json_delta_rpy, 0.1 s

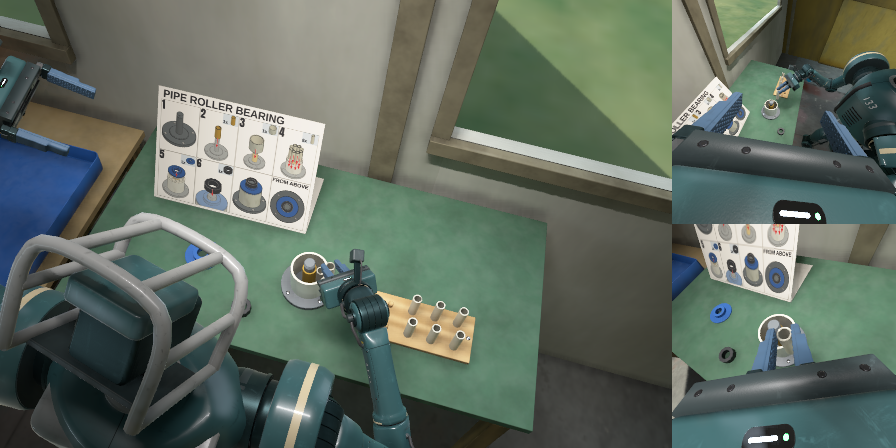R 443 -173 177, 66 49 -56, 60 -80 1, 20. L 370 264 563, 15 -90 -40, -99 -13 -8, 110. Base. Camera -162 -266 1262, 55 9 -83, 26 -96 7

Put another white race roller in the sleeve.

{"right": {"position": {"x": 1.6, "y": 9.6, "z": -0.9}, "rotation": {"roll": 0.3, "pitch": -0.1, "yaw": 2.3}, "grip": 0.13}}
